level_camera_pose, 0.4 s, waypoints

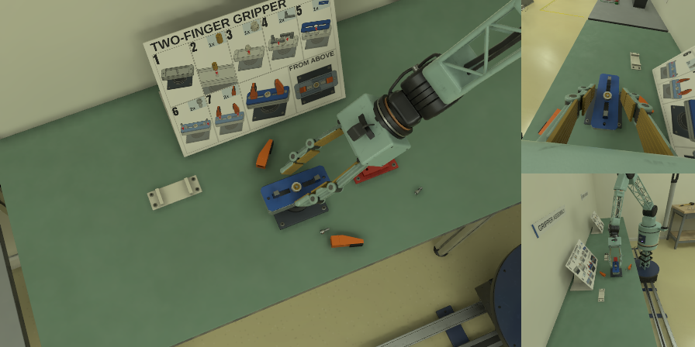R 75 1145 439, -68 68 -27, -38 0 93, 67. Base. Camera 1244, -1 93 37, 100 1 0
R519786360432568473462500593067 B500500500

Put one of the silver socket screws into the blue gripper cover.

R520784360432569474464500593067
